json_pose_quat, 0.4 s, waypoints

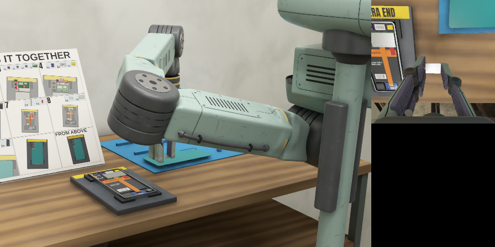R 574 60 74, 0 0 -100, -18 -98 0, 27. Base. Camera -332 943 477, 67 -70 -26, -72 -69 3
{"arm": {"position": [0.574, 0.060, 0.074], "rotation": [0.002, 0.996, -0.093, 0.001], "gripper": 0.027}, "base": [0.000, 0.000, 0.000]}

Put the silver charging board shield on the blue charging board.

{"arm": {"position": [0.538, 0.142, 0.068], "rotation": [0.001, 0.996, -0.094, -0.002], "gripper": 0.023}}
